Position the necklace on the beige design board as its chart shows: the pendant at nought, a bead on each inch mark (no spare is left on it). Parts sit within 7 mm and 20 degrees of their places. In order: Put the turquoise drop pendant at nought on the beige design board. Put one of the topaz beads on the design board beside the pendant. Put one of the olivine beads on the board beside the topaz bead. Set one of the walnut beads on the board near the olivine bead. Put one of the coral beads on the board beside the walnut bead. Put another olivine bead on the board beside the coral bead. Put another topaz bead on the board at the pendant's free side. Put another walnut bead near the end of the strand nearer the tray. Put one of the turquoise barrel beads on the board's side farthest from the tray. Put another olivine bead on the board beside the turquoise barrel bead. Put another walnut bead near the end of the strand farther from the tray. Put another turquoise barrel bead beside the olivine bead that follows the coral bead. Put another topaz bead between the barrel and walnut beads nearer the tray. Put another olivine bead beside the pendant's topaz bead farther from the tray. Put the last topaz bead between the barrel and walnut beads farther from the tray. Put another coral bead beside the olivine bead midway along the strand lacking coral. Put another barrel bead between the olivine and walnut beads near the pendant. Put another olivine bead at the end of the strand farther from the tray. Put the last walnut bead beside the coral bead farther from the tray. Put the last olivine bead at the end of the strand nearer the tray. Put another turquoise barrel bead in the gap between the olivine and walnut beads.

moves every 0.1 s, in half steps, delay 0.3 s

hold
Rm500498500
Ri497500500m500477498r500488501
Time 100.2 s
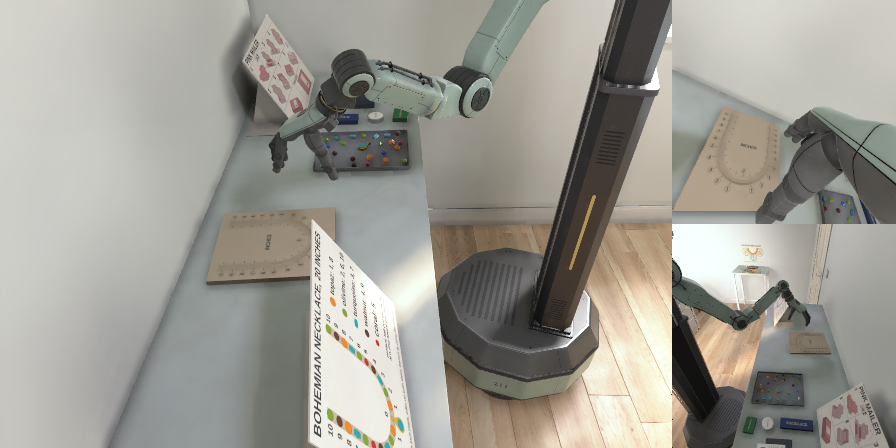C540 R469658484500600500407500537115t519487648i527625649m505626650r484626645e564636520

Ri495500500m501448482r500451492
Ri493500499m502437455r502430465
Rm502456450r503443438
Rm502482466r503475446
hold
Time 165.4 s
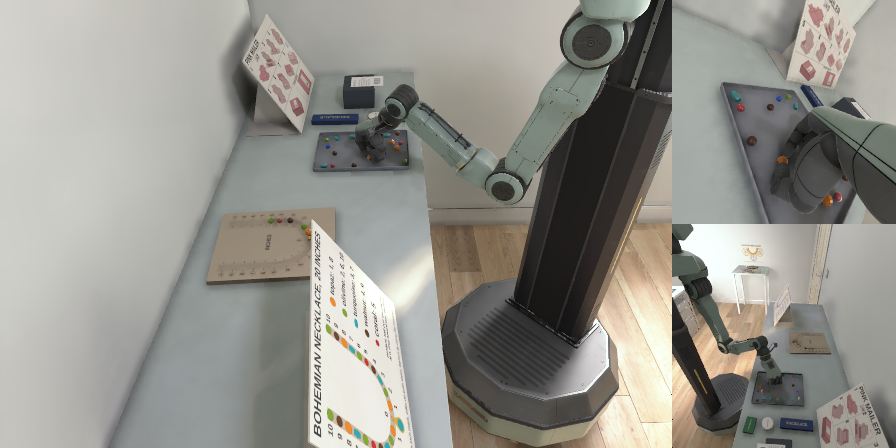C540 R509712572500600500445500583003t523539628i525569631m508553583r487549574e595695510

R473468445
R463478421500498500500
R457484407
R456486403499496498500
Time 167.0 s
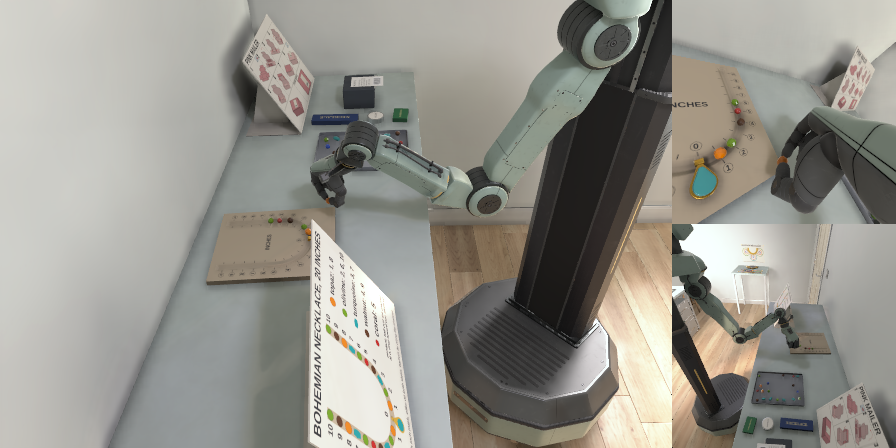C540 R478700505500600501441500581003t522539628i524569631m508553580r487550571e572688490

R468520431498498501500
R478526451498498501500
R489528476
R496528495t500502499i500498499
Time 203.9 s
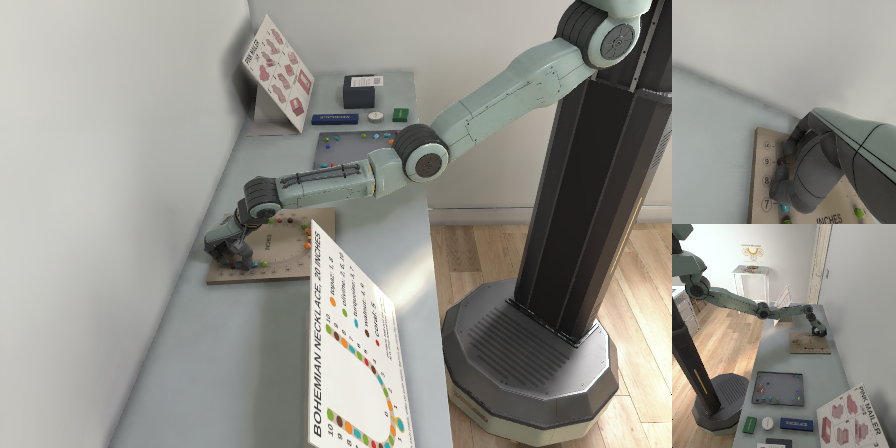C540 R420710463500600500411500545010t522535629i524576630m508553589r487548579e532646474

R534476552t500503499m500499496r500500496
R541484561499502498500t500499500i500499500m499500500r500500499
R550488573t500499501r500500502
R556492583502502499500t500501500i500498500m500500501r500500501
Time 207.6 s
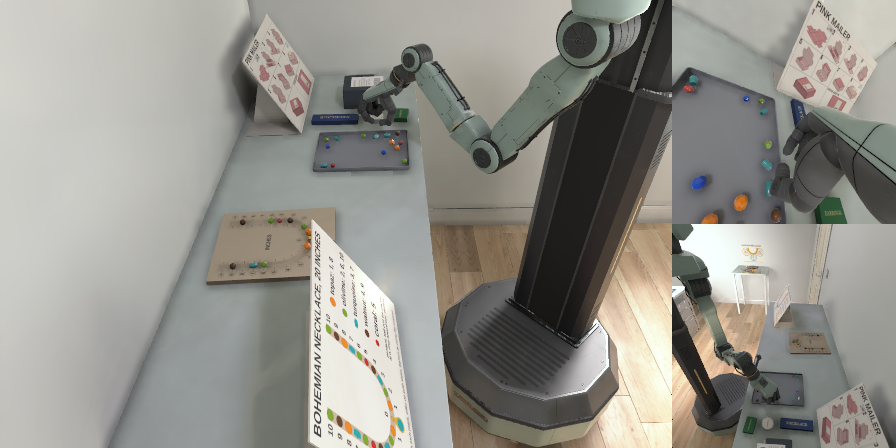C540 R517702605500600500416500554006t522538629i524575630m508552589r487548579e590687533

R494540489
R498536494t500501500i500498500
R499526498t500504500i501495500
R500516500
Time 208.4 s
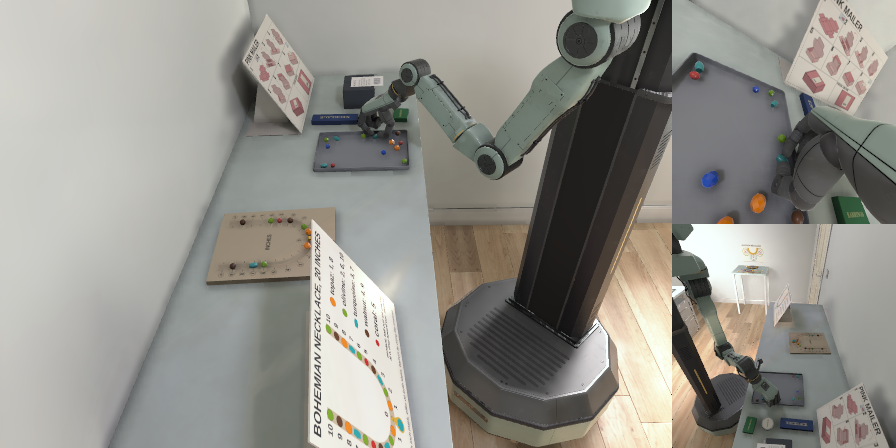C540 R515712603500600500416500554001t522541629i525570631m508552589r487548579e592689529

Rt500501498m500500496r500500496
Rt500503499i500497499
Rm500500496r500500496
Rm500500496r500500497
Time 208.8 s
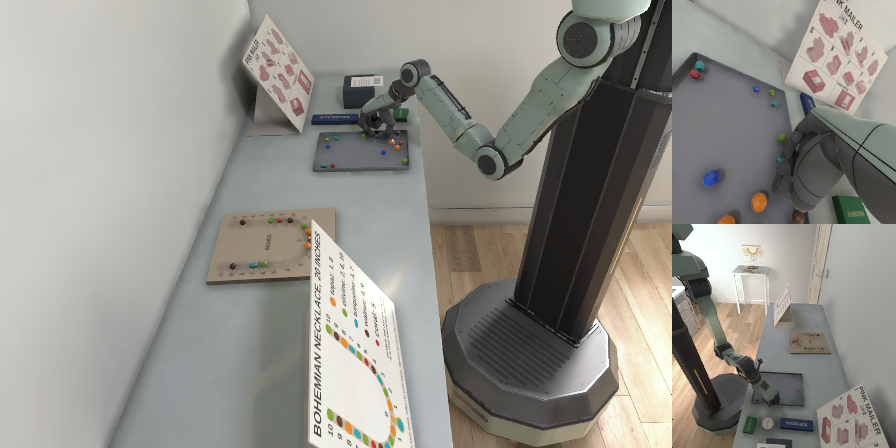C540 R516712603500600500416500554000t522541628i525568630m508552589r487548579e592690529

R500498500r500501498
R500490500
R499480498
R490470487500504500500
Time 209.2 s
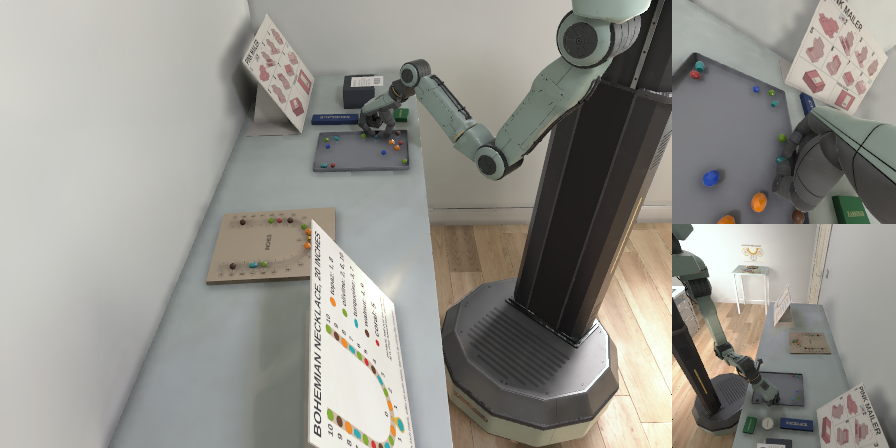C540 R516712603500600500416500554000t522541628i525568630m508552583r487548574e592690529

R478466474498508501500
R460470450498514501500
R445478434498518501500
R435484421498522501500
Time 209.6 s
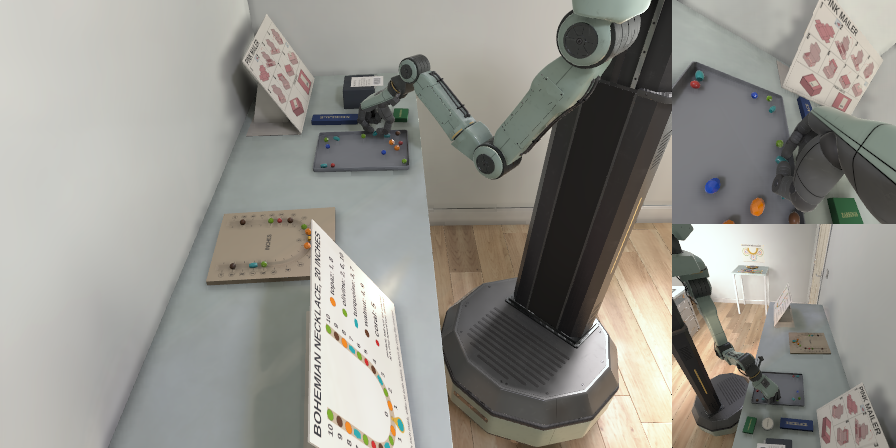C540 R514707601500600500417500556000t522541628i524568630m508552582r487549573e591689529

R433488418497522502500
R432492416497522502500
R432492416497522502500
R433494415497522502500
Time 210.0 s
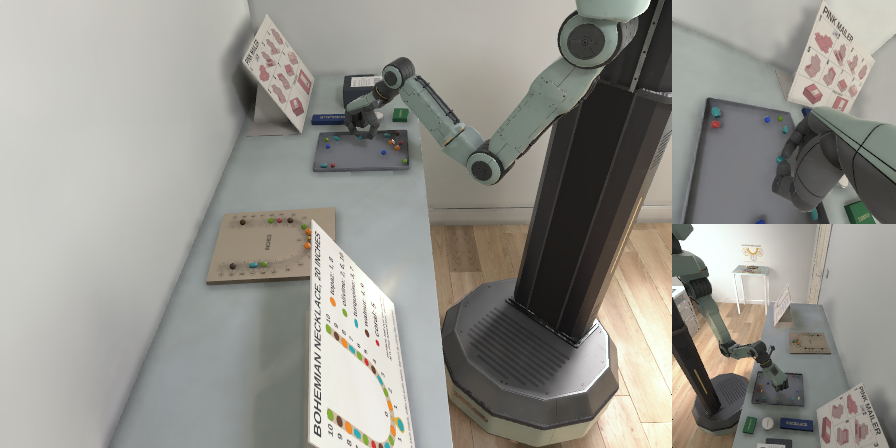C540 R501702585499600499426500568000t522541628i524568630m508552582r487549573e586689524

R432494416497524502500t501503499i501497499m500501499r500501499
R432496416498524504500
R432498416500522503500m500500499r500501498
R433498415500522503500m500500499
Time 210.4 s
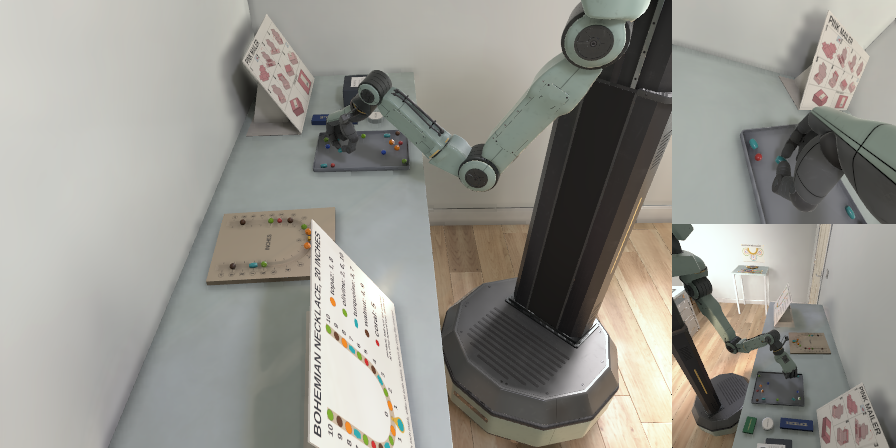C540 R486701567496600497440500580000t522541628i524568630m508552582r487549573e578688516

R433498415498522504500
R432500416497522502500
R432500416498524504500
R433502415498524504500
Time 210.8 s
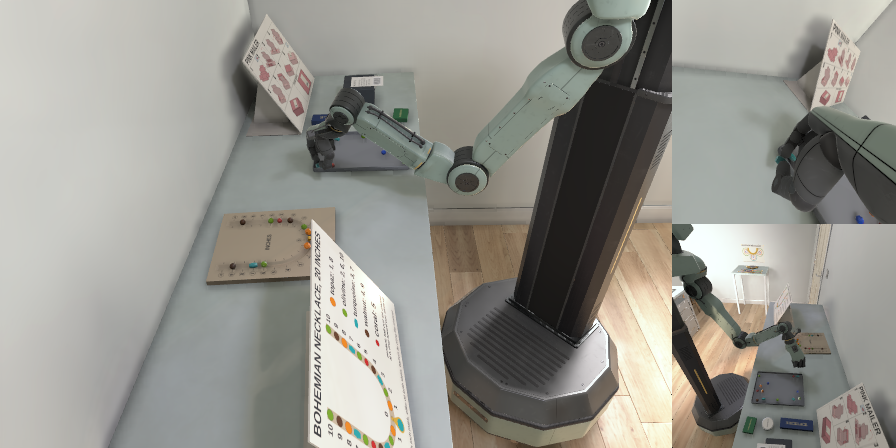C540 R471700548493600497455500589000t522541629i525568631m508553581r487551571e568684508

R434504417498522504500
R434504419500522503500
R435504421500522503500
R444506429498518504500
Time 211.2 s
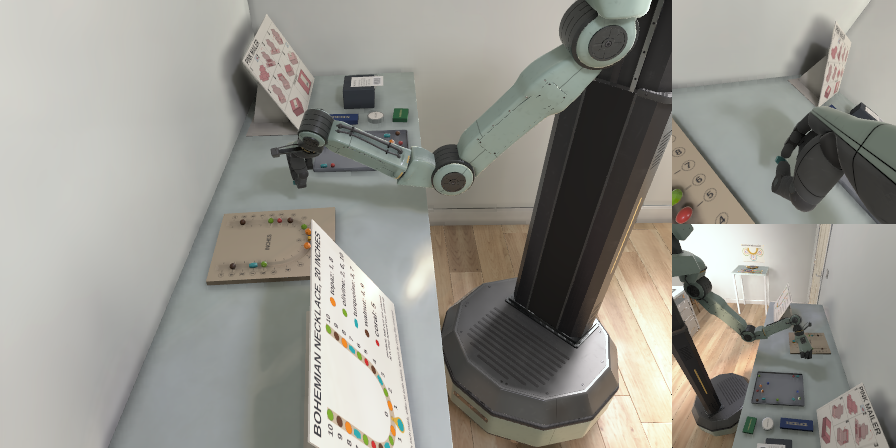C540 R455701529490599497473500596000t522541629i525568631m508553580r487551571e555676500

R453508441498516504500
R459510449500514503500
R465514457500512503500
R471520465500510503500
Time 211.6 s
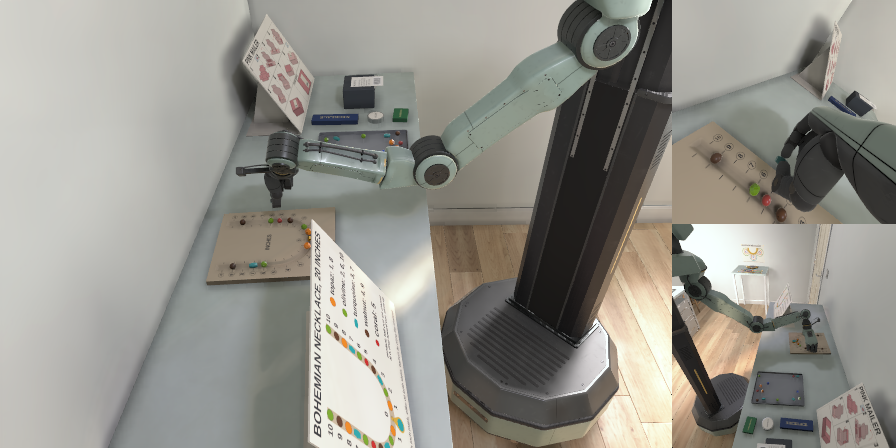C540 R441702512488599498488500599000t523541629i525568631m508553580r487551571e542663491

R483524478
R494526492
R500522500t500501499i500499499
R500514500t500499500i500501500
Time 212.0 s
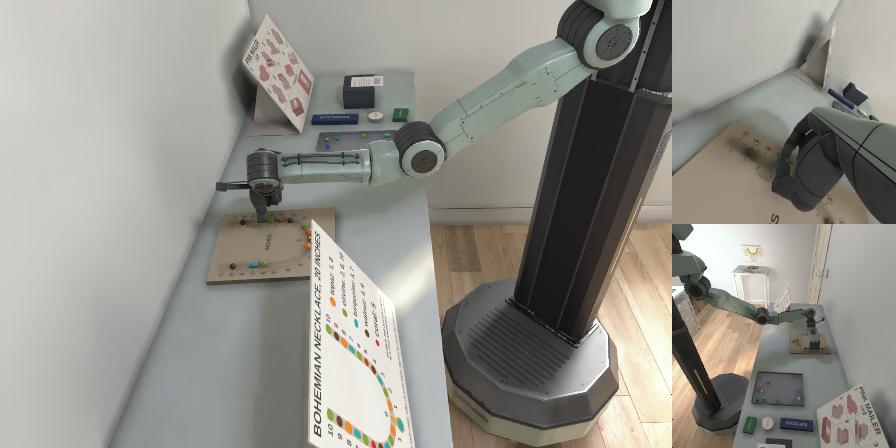C540 R434706503487599500497500600000t523541629i525568631m508553580r487551571e533650485

R500508500500502500500
Rt500499500
Rt500497500i499504500m500500502r500499502
Rt500495500i499507500m500499505r500498505
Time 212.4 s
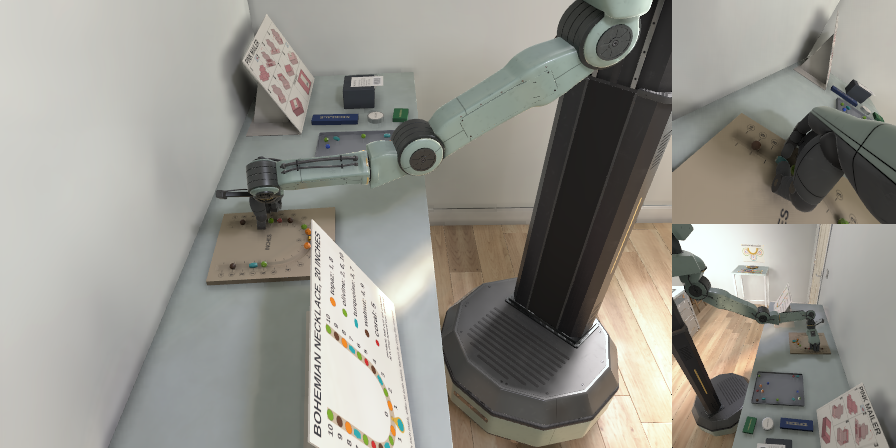C540 R434711503487599500497500600000t522541628i525568631m508553580r487551571e532648484

Rt500493500i499509500m500499506r500499506
Rt500496500i499506500m500500506r500499505
Rr500500504
R500492500
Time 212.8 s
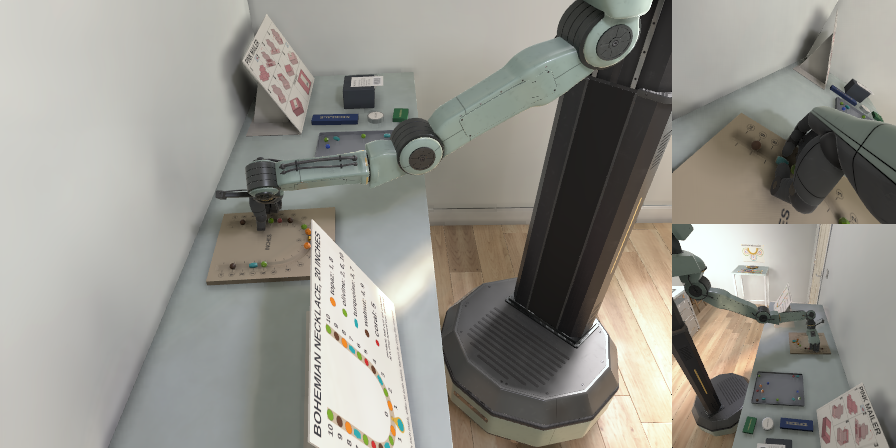C540 R434710503487599500498500600007t522537628i524574631m508552584r487549575e531648484

R500482500m500500501
R508472507m500500501
R518466517
R533470530500502500500
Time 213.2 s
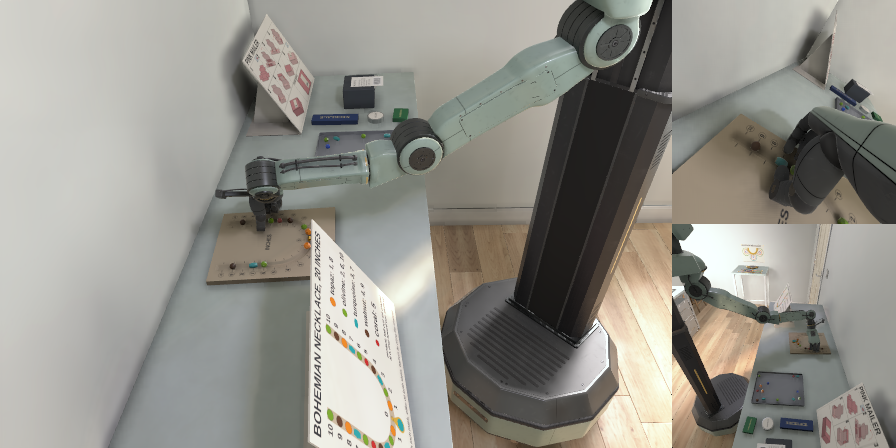C540 R433709503487599500498500600012t522534628i523578631m508553589r487549579e531648484

R547478542500504497500
R557486549
R566488561500504497500
R573490567499506496500
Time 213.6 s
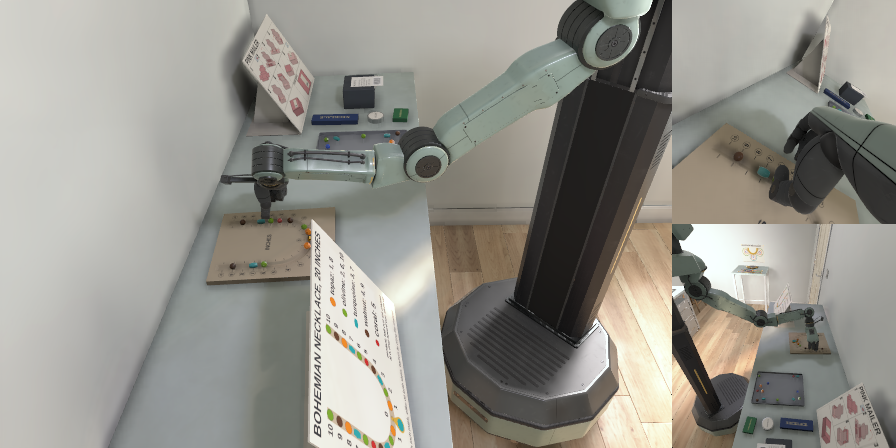C540 R440702509487599500499500600012t522534628i523578631m508552589r487549580e537658487

R576492571501506494500
R576496571501506494500
R577498569501506494500
R579498571501506494500
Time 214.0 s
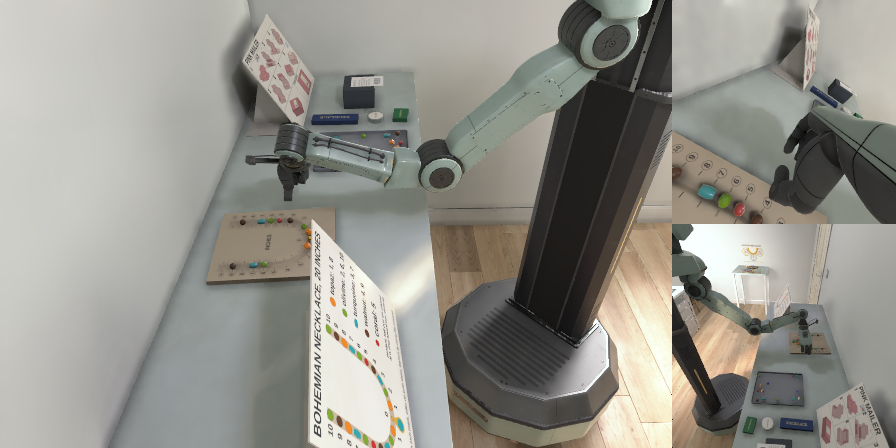C540 R454700521488599500502501600012t522534628i523578631m508552589r487549580e545667492

R577500572501506494500
R576500571501506494500
R576500571501506494500
R576502571499506496500
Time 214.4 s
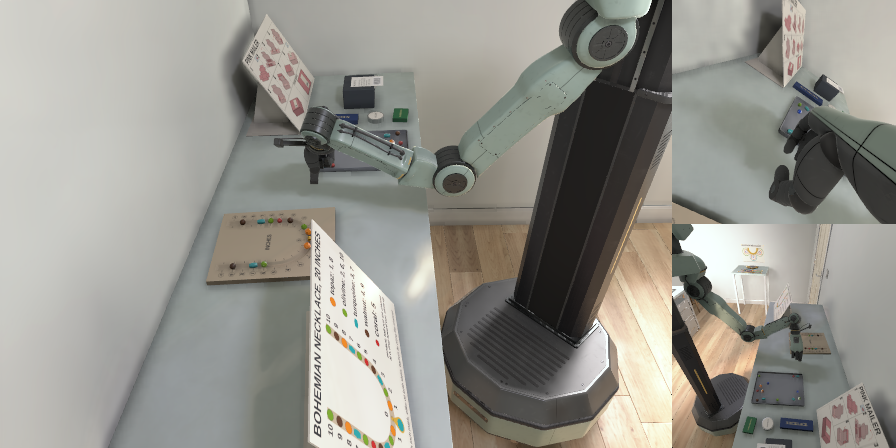C540 R471699537491600500506500600012t522534628i523578631m508552589r487549580e556677499

R576502571499506496500
R576502571501506494500
R577502569502506496500
R577504569502506496500
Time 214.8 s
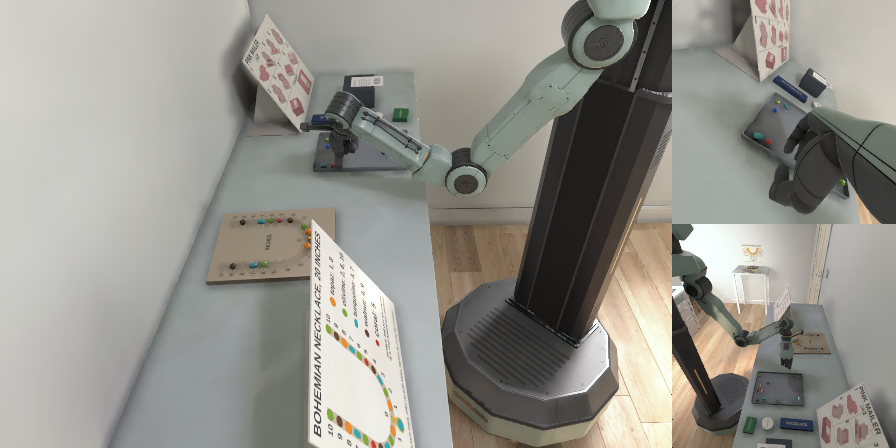C540 R489699553494600500511501599012t522534628i523578631m508553589r487549580e566683506

R576504571501506494500
R576504571499506496500
R575504569500506497500
R572504566502506496500
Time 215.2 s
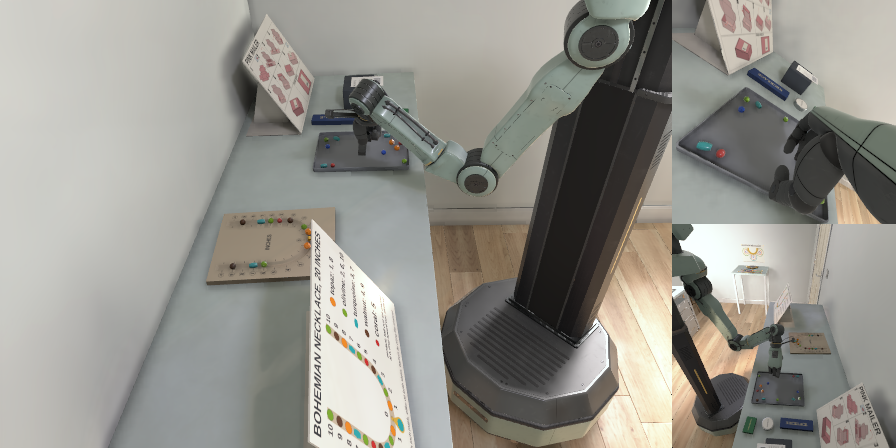C540 R506700569496600500515500599012t522534628i523578631m508553589r487549580e575688511

R563506557502504496500
R552504546500504497500
R537504532
R521502522500502497500
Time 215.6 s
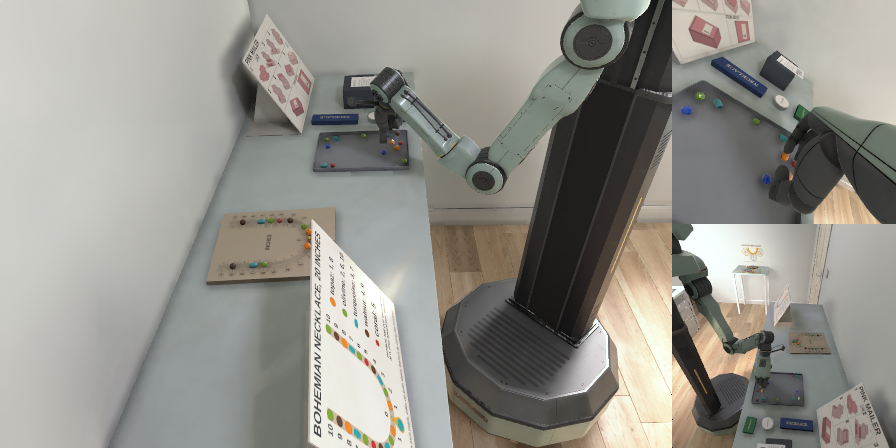C540 R523701584499600500519500598012t522534628i523578631m508553589r487549580e583690516

R510500510
R501500502
hold
hold
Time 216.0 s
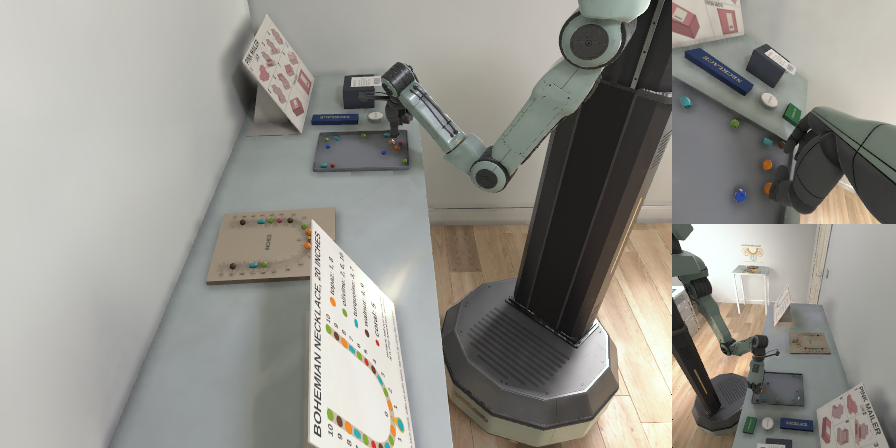C540 R530701590500600499521501598012t522534628i523578631m508553589r487549580e587691518

hold
R493518500
R484536502501500502500
R486542501
R494536499t500501500i500498500
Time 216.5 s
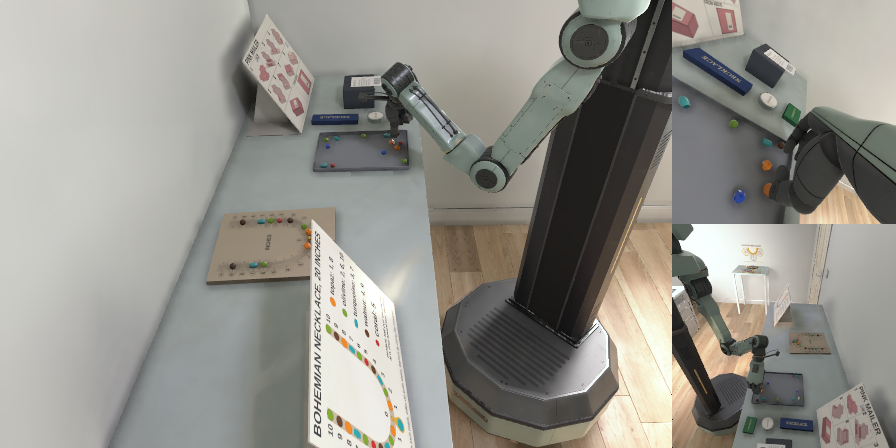C540 R530701590500600500521500598012t522534628i523578631m508553589r487549580e587691518

R500526500t500505500i501495500
R502516499
R500508500i501495500
Ri500495500
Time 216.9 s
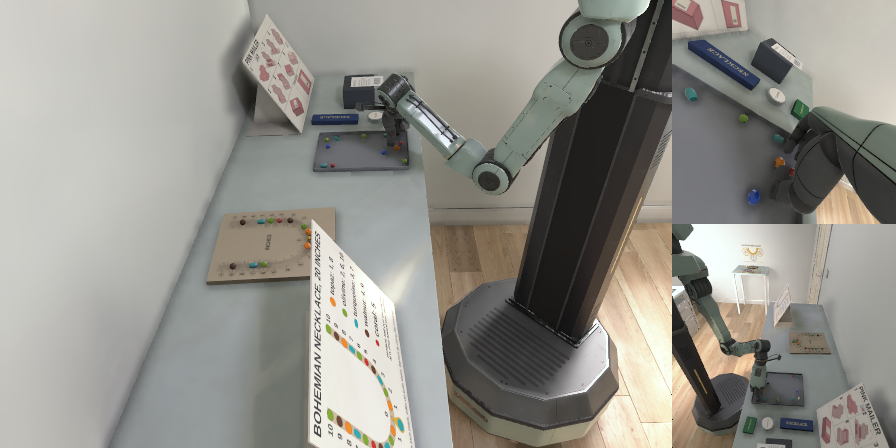C540 R527710590500600500521500598011t522535628i523577631m508553589r487549580e589692516

Rt500501500i500495500
Rt500497500i500499499
Rt500500499i500498498m500500498r500500498
Rm500500496r500500496
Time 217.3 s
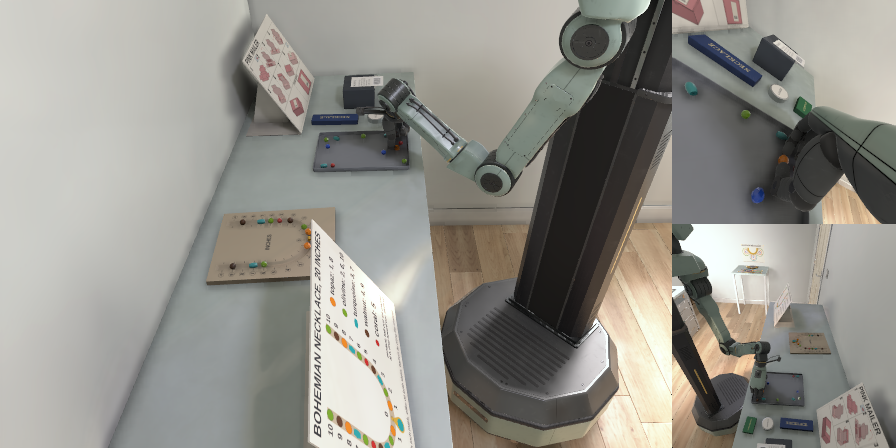C540 R527712591500600500521500598004t522539629i524571631m508553589r487549580e589692516

Rt500503499i500497499
Rm500500496r500500497
R502498499m500500496r500500497
R500490500t500503499i500497499m500500496r500500497
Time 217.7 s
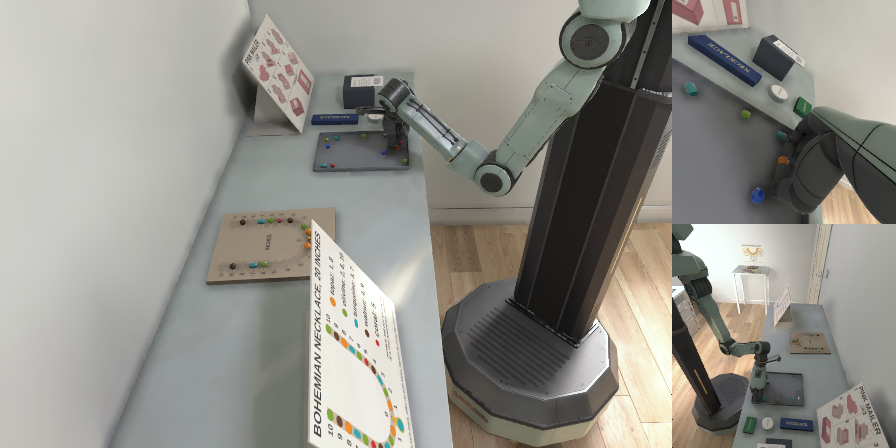C540 R527712591500600500521500598004t522538628i524569630m508553587r487549577e589692516

R499480498m500500497r500501497
R490470490500498500500
R477466480500494500500
R457472463500492500500
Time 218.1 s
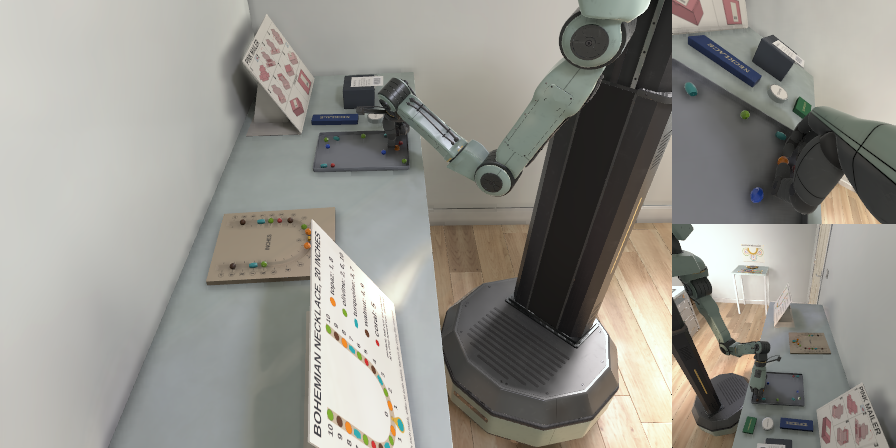C540 R527711590500600500521500598003t522538628i524569630m508553582r487549573e589692516

R437480447500488500500
R427484437499486498500
R425488434499484498500
R424490432500484500500
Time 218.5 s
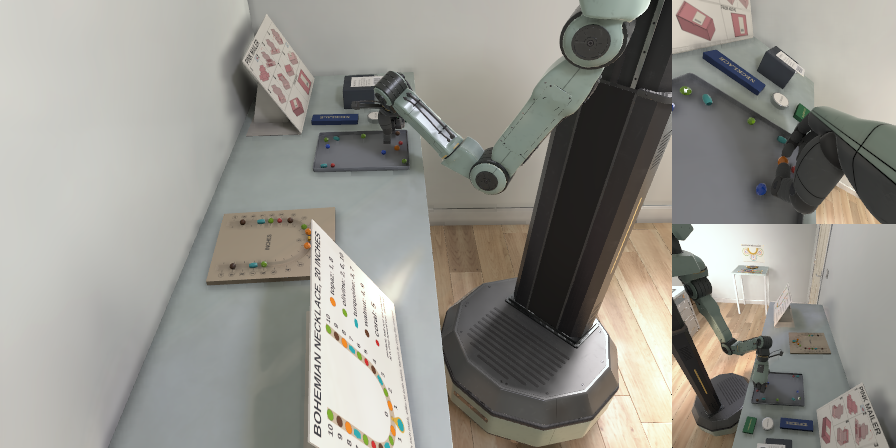C540 R522704586499600500517500599003t522539628i524569630m508553580r487550572e585691516

R424492432500484500500
R422492433498484501500
R424496432498484501500
R424496432498484501500
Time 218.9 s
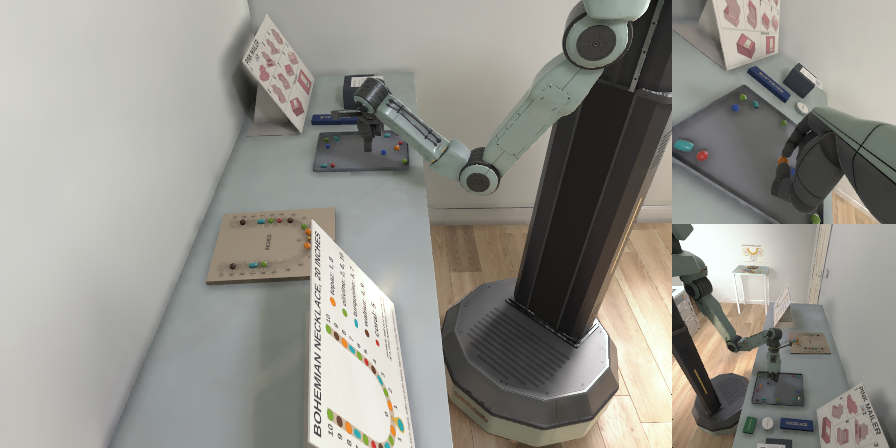C540 R505702571501600501505499600003t522539628i524569630m508553580r487550571e577688512

R422496433500484503500
R422498433500484503500
R425498434498484501500
R424498432498484501500
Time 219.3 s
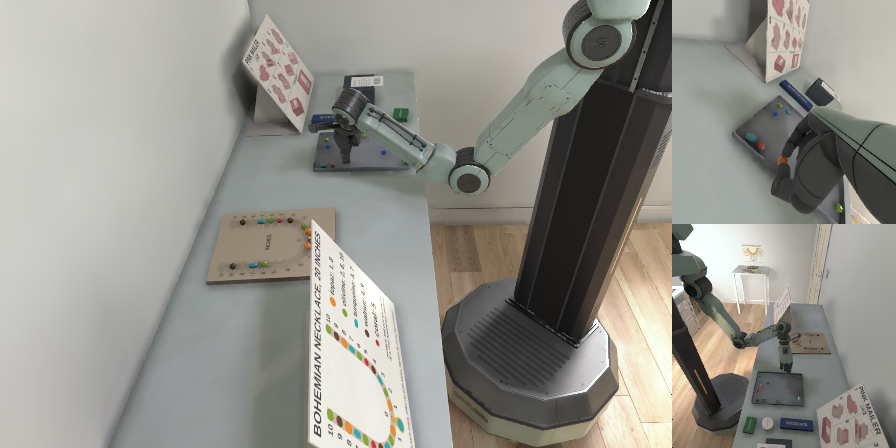C540 R488700556501600501493499600003t522539628i524569630m508553580r487550571e567684508

R424500432498484501500
R425500434500484503500
R423500435500484503500
R422502433498484501500
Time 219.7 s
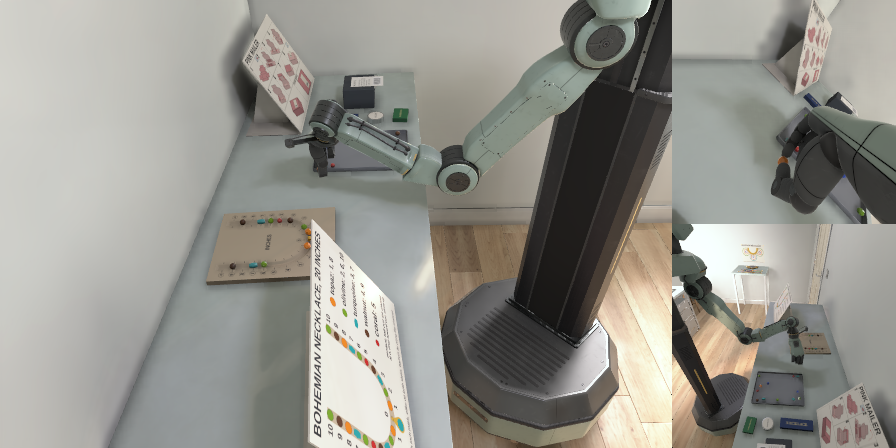C540 R470700541501600500481500598003t522539628i524569630m508553580r487550571e558678502

R424504432498484501500
R424506432500484503500
R423506435500486503500
R429508439500486503500
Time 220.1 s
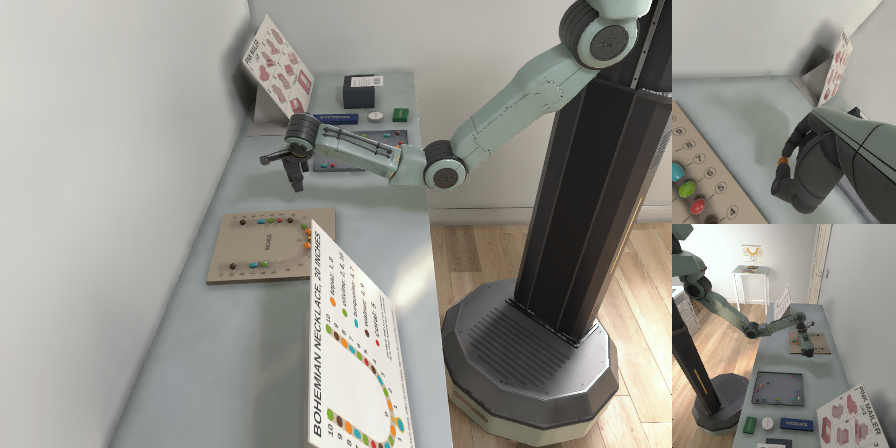C540 R453701526501600500469500595003t522539628i524569630m508553580r487550571e548670497

R435512444500486503500
R446518455500488503500
R459524469500492503500
R478528481
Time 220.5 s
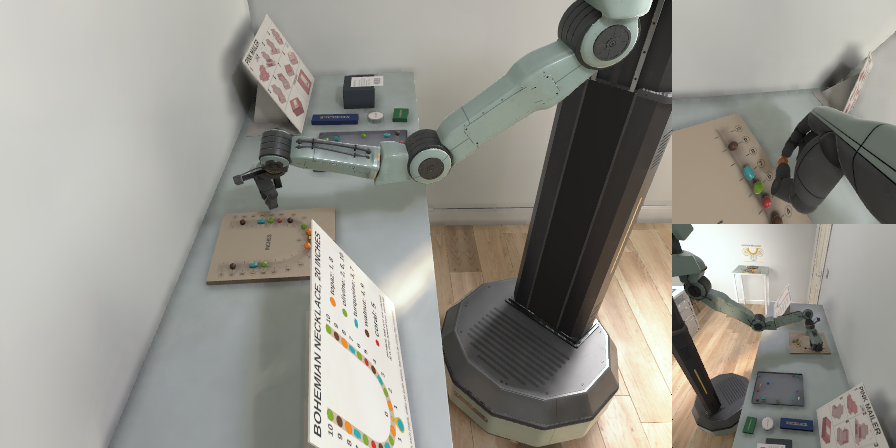C540 R436702511501600500459500591003t522539628i524569630m508553580r487550571e537658490

R494526495500498503500t501502500
R500520503t500501500i500499500
R501512504t500499500i500501500
hold
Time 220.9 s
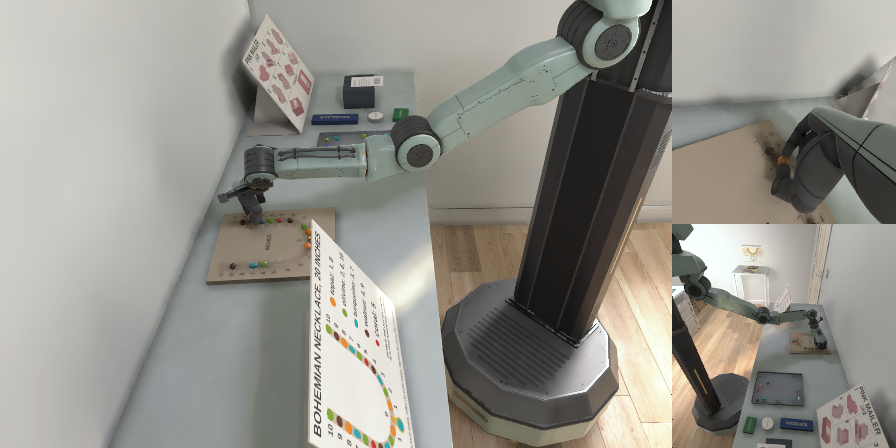C540 R427707503501600501453500588003t522539628i524569630m508553580r487550571e531647487

Rt500499500i500501500
Rt500498500i500502500
Rt500497500i500503500
R500500500t500495500i499507500m500500502r500499502
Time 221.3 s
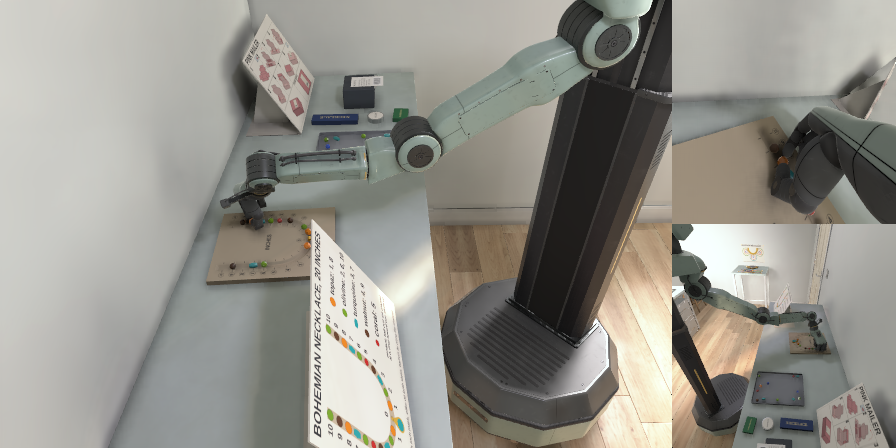C540 R427710503500600500453499588004t522538628i524570630m508553580r487550571e531648487

Rt500497500m500500505r500499505
Rt500500501i499504500m500500507r500499506
R500490500m500500506r500500505
R501480502t500501500i500501500
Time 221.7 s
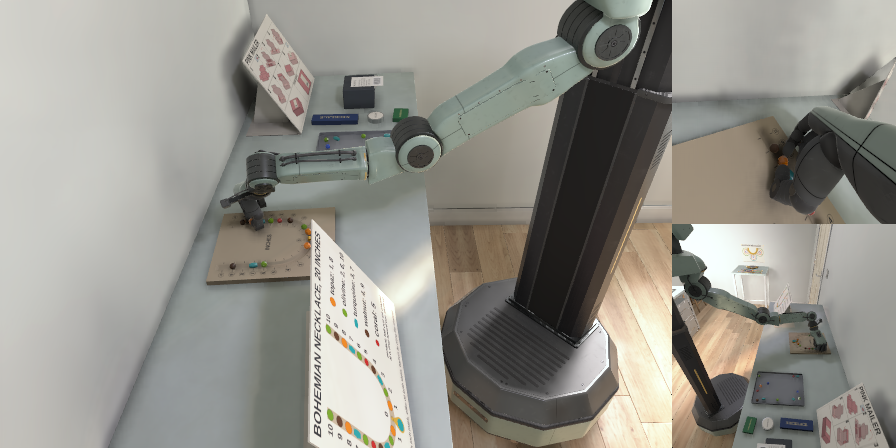C540 R427710503500600500453499588009t522535628i524574630m508553581r487550572e531648487

R507472510500498500500m500500502r500500502
R517466522500494500500
R528470537500492500500
R538480547499488498500
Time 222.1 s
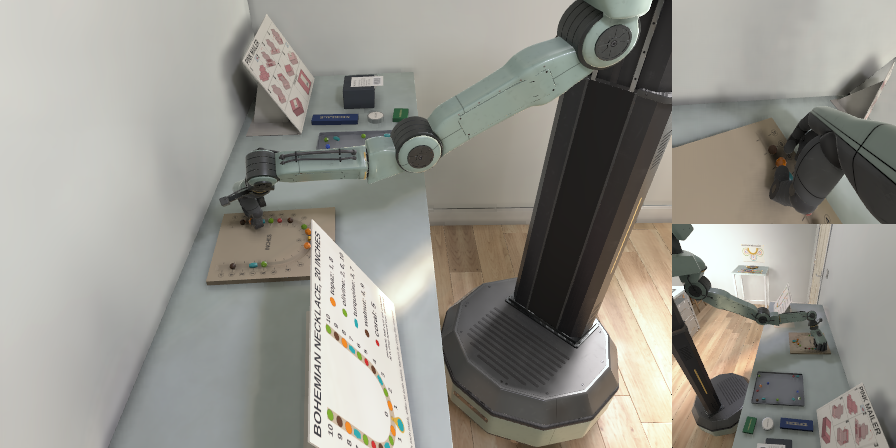C540 R427708504499600500453499588012t522534629i523578630m508552588r487549578e531649487

R543486557499486498500
R551490567500484500500
R558492577500482500500
R562494581500482497500
